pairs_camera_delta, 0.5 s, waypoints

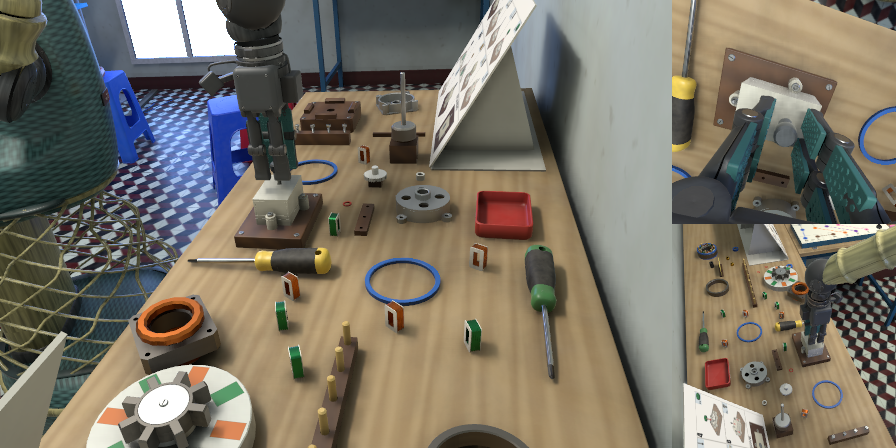R -87 -90 807, 8 86 51, 20 -51 83, 28. Camera 423, -8 -86 -51

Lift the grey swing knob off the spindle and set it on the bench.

position x=+0 y=-3 z=-2 grip=-19
